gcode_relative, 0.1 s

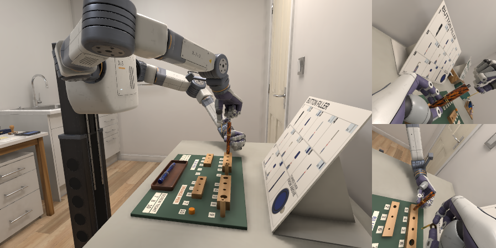R 535 -69 974, 0 0 -100, 43 90 0, 3, tips 17 34 106, 18 58 108, 6 45 65, -10 41 58, -22 41 52. L 549 34 888, -39 -92 1, -92 39 8, 8, tips 15 -34 124, 25 -57 126, 6 -58 125, -10 -43 56, -22 -41 51. Base. Camera 570 -825 1121, -22 96 -18, 97 22 -3

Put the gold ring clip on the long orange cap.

T1 G91 G1 X-0.9 Y18.4 Z-0.1 A-0.2 B0.2 C-0.2 S0.0
T2 G91 G1 X0.0 Y0.0 Z0.0 A0.0 B0.0 C0.0 S0.0
